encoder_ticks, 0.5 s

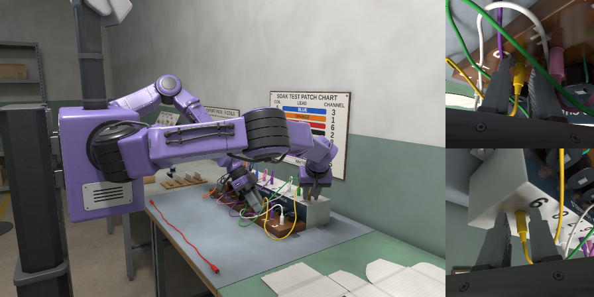R joints 103 37 60 73 -37 -49 -26, 670 -162 108, 32 48 -82, -84 55 0, 24. L joints 120 3 35 95 -70 -9 29, 549 -45 48, 34 -47 -82, 80 60 0, 24. Torso joints 714. Base. Camera -32 -890 462, 45 87 -20, 89 -46 -1
3224,2471,2726,2880,1622,1489,1751,24,3412,2085,2448,3134,1246,1945,2375,24,714,0,0,2048

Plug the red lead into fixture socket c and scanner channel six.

3318,2502,2706,2952,1597,1407,1835,24,3463,2182,2526,3198,1344,1774,2311,24,712,0,0,2048
